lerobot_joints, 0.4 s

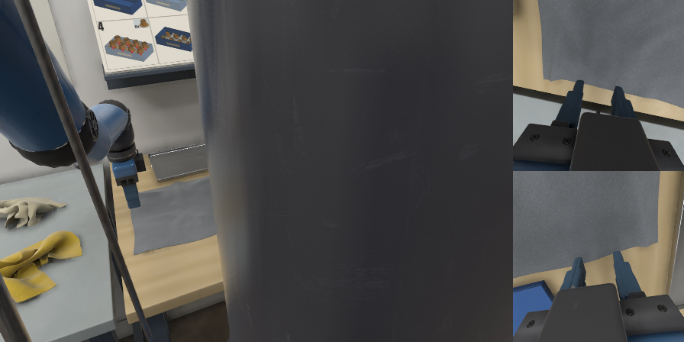R joints -9 27 55 -1 -75 -80, 610 -135 50, 12 0 -99, 99 -1 12, 42. L joints -11 29 53 -1 -74 -80, 613 118 50, 12 0 -99, -99 2 -12, 42. Torso joints 842. Base. Camera -201 89 500, 83 -32 -47, -38 -92 -5
{"right_j1.pos": -9.1, "right_j2.pos": 27.4, "right_j3.pos": 54.9, "right_j4.pos": -1.0, "right_j5.pos": -75.5, "right_j6.pos": -80.1, "right_grip.pos": 45, "left_j1.pos": -11.0, "left_j2.pos": 28.7, "left_j3.pos": 52.8, "left_j4.pos": -1.5, "left_j5.pos": -74.5, "left_j6.pos": -79.6, "left_grip.pos": 45, "t1.pos": 841.9, "forward.pos": 0.0, "left.pos": 0.0, "turn_left.pos": 0.0}

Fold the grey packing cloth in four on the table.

{"right_j1.pos": -8.9, "right_j2.pos": 29.8, "right_j3.pos": 46.0, "right_j4.pos": 0.0, "right_j5.pos": -75.7, "right_j6.pos": -80.4, "right_grip.pos": 45, "left_j1.pos": -10.9, "left_j2.pos": 31.8, "left_j3.pos": 42.7, "left_j4.pos": 0.3, "left_j5.pos": -74.1, "left_j6.pos": -79.9, "left_grip.pos": 45, "t1.pos": 842.0, "forward.pos": 0.0, "left.pos": 0.1, "turn_left.pos": 0.0}
